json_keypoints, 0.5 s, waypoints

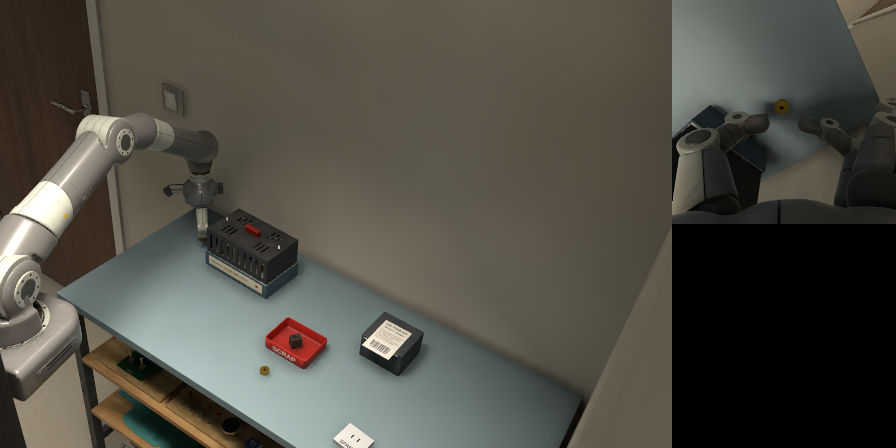R 790 15 52, 3 2 -100, 82 57 4, 35, tips 0 -30 158, 30 122 160, 0 28 160, -30 124 157. Base. Camera -629 -861 1272, 77 25 -58, 37 -93 9
{"arm": {"points": [786.3, 12.6, 171.6, 767.7, -0.8, 50.7, 812.8, 30.9, 52.8], "thumb": [0.0, -30.5, 158.3], "index": [30.3, 121.6, 159.8], "middle": [0.0, 28.0, 160.3], "ring": [-30.3, 124.5, 157.0]}, "base": [0.0, 0.0, 0.000]}

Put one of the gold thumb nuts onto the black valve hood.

{"arm": {"points": [786.7, 11.0, 122.6, 767.9, -1.6, 1.5, 812.9, 30.6, 3.8], "thumb": [0.0, -31.0, 158.2], "index": [30.3, 125.9, 155.5], "middle": [0.0, 27.6, 160.3], "ring": [-30.3, 124.4, 157.1]}}
